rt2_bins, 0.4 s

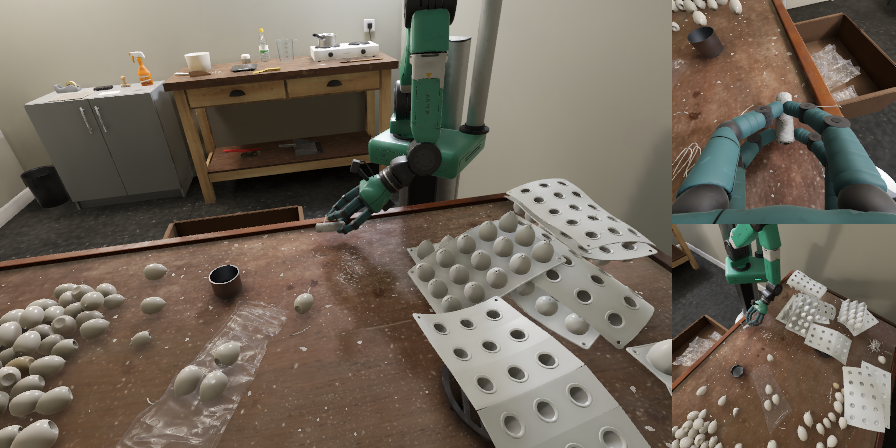R 497 20 53, 45 -65 -61, -84 -53 -6, 0, tips 18 -7 146, 18 6 146, -18 18 147, -18 -17 147. Camera 1090 487 520, -66 -53 -53, -59 81 -7

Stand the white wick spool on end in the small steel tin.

0 144 119 150 172 99 101 255 128 128 129 128 128 128 128 128 128 128 128 128
